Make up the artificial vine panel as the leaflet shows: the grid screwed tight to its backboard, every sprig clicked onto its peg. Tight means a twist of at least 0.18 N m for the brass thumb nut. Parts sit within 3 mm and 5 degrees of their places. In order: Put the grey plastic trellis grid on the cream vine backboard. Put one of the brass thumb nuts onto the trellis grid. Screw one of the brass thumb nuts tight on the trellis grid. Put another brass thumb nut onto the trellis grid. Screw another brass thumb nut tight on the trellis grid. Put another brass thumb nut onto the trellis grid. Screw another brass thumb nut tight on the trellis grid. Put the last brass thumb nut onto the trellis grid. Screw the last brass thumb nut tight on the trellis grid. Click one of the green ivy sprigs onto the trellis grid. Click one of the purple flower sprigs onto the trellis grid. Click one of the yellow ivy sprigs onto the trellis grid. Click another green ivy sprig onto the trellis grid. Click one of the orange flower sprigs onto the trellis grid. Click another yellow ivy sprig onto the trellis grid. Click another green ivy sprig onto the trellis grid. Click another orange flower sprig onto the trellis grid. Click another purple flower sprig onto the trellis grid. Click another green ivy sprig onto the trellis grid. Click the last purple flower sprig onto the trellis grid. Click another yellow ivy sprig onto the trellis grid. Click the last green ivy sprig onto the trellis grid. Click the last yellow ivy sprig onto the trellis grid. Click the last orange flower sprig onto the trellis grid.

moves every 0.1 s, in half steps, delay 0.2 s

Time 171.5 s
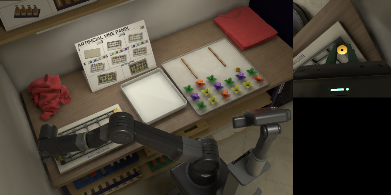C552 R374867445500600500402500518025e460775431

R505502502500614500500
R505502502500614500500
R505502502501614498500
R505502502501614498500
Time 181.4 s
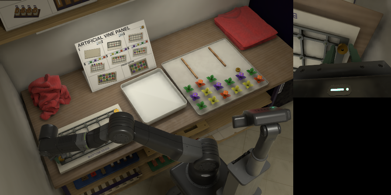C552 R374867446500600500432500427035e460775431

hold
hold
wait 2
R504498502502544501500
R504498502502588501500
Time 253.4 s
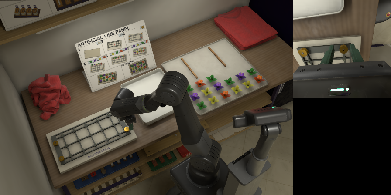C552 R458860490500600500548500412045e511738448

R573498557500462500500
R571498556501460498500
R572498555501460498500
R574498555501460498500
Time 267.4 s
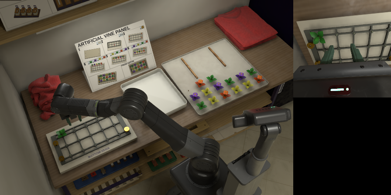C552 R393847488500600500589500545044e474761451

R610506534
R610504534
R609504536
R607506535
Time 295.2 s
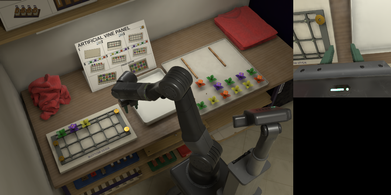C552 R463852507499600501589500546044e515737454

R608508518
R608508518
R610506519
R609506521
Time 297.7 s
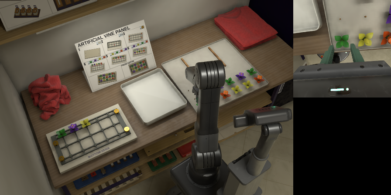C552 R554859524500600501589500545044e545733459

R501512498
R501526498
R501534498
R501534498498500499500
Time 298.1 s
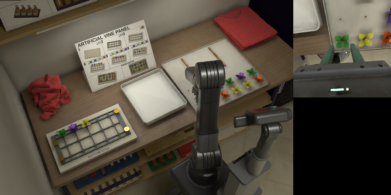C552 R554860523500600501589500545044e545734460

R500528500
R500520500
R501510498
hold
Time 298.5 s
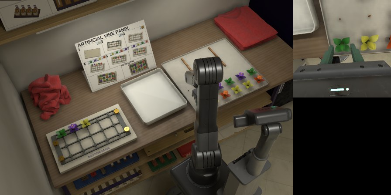C552 R554867523500600500589500545044e544736467

hold
R498498499500500500460
R498498499500500500460
R500500500500500500460
R501500498502500501466
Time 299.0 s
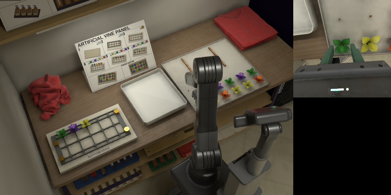C552 R554868523500600500589500545044e544736468

hold
R499500497500500500500
hold
hold
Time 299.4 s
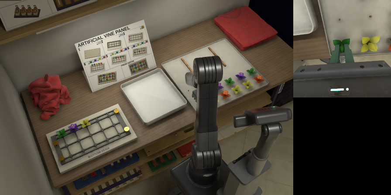C552 R554868523500600501589500545012e544736468

hold
hold
R498480499
R496462498
R480448495
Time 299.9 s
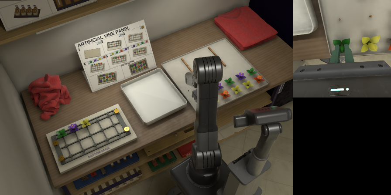C552 R554868523500600500589500545012e544736468

R459446493
R429462488
R406482484
R394494483
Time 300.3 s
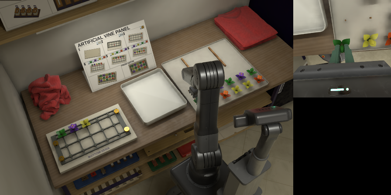C552 R548857523500600501589500545012e544733459

R391496484
R391496484
R394496483
R394496483
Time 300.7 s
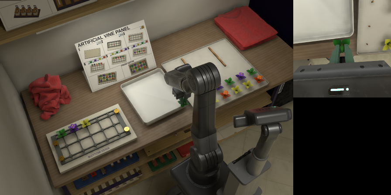C552 R526856519501600500589499545012e538732454

R391496484
R391496484
R391496484
R393496484
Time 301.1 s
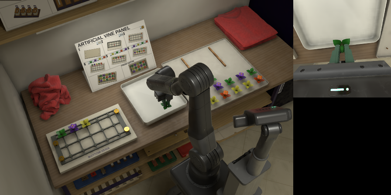C552 R503855516501600500589499545012e532733454

R393498484
R393496484
R391496484
R394496483
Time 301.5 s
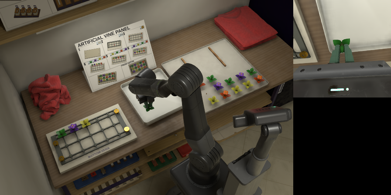C552 R480854512501600500589499545012e522735455

R394496483
R394496483
R393496484
R393496484
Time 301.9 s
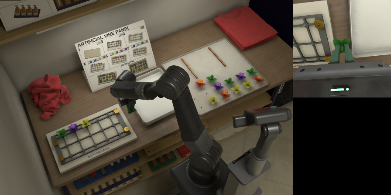C552 R456853509501600500589499545012e511739456

R396496483
R396496483
R397496484
R406500484
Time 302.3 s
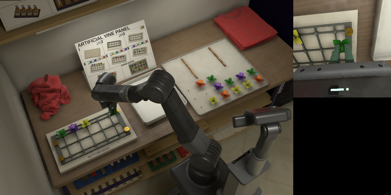C552 R433853506501600500589499545012e498745457

R423504487
R453512492
R482518496
R498514499
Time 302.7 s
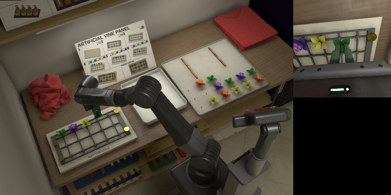C552 R414853503501600500589499545012e485753457

hold
hold
hold
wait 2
R506498501
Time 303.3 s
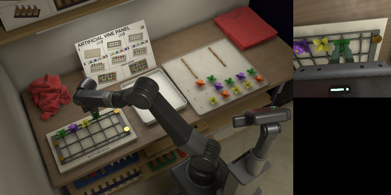C552 R413856503500600500589500545012e483756458

hold
hold
hold
R503506499
R503516499
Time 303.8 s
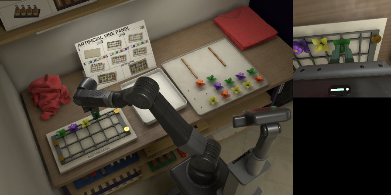C552 R413856503500600500589500545012e483755458

R503520499
R503518499
R503516499
R503514499
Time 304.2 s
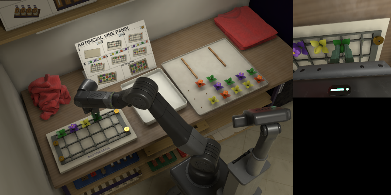C552 R413859503500600500589500545012e482756458

R503508499
hold
R503500499
R503496499
hold
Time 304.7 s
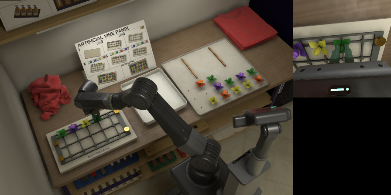C552 R413861503500600500589500545012e481757458

hold
R503498499
R503500499500500500532
R503502499
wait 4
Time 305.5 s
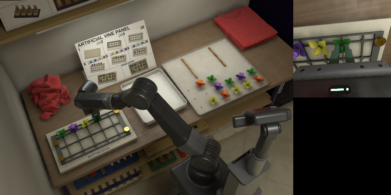C552 R413862502500600500589499545024e481757458

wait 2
R504478500
R506458501
R514440504
R526434510
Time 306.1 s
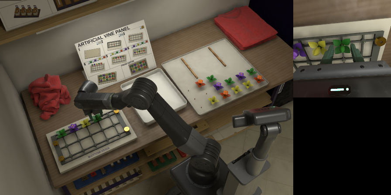C552 R413861502501600500589499545044e481757458

R554446522
R580468532
R596488539
R600500541
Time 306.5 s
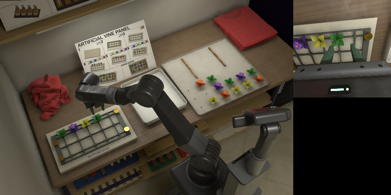C552 R419848505500600500589500545044e489751457

R602508542
R602508542
R602506542
R603506540
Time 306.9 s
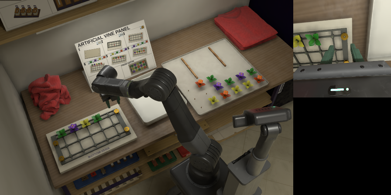C552 R440848514500600500589500545044e501745459

R601508539
R600508541
R600508541
R602506542
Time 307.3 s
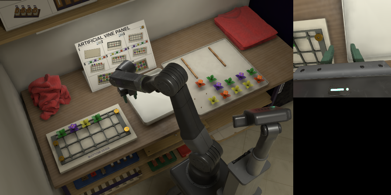C552 R461850523500600500589500545044e511741462

R603508540
R600508541
R600508541
R600506541
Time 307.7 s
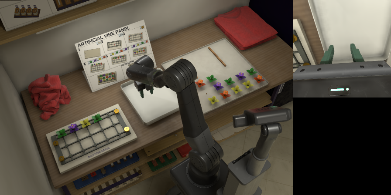C552 R483852532500600500589500545044e519739465

R601508539
R600508541
R600508541
R600506541
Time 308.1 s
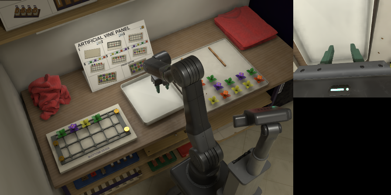C552 R504854541500600500589500545044e526739470

R598508540
R598508540
R600508541
R598508540
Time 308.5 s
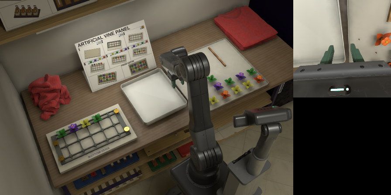C552 R526856550500600500589500545044e533741477

R593506538
R584506533
R562504524
R538502513
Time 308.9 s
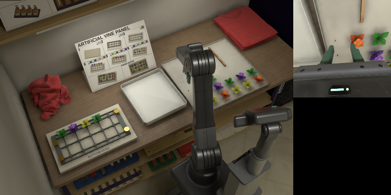C552 R546857559500600500589500545044e541744484

R518500504
hold
hold
hold
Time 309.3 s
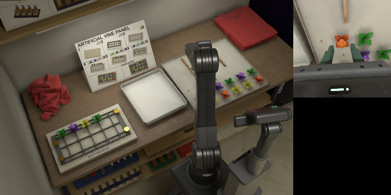C552 R556858563500600500589500545044e544746488

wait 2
R497498497
hold
R497498497
hold
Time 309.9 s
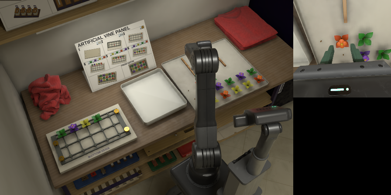C552 R556858563500600500589500545044e544746488

hold
R499512497
R501526498
R501534498
R501532498
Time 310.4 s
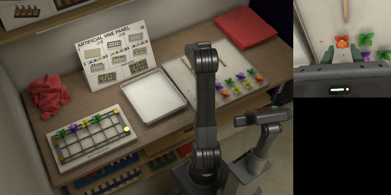C552 R556859562500600500589500545044e544746488

R500528496
R499520497
R499510497
hold
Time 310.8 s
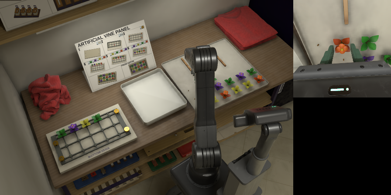C552 R556867562500600500589500545044e544748492

hold
R499498497500500500460
R499498497500500500460
R499498497500500500460
R501498498502500501460
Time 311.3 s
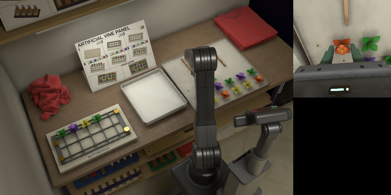C552 R556868562500600500589500545044e544749493

hold
hold
hold
hold
